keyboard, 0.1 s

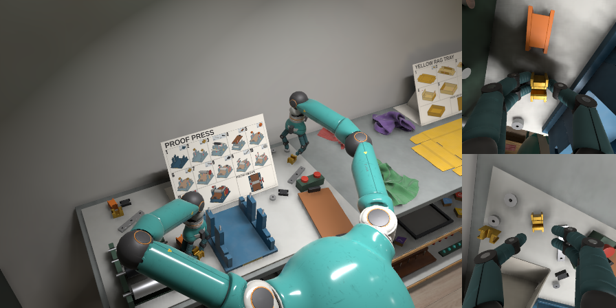R 259 1089 1393, 0 100 -1, 81 0 -59, 40, tips 0 -29 146, 12 28 147, -12 28 147. L -120 1151 902, 0 100 -1, 69 0 73, 22, tips 0 20 146, 12 -19 147, -12 -19 147. Base. Camera 1177, 0 63 78, 100 0 0

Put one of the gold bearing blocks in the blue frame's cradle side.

R> f2 w1 x1 L> r3 s1 x17 thumb 0 -11 -5 index 0 9 -4 middle 0 8 -4
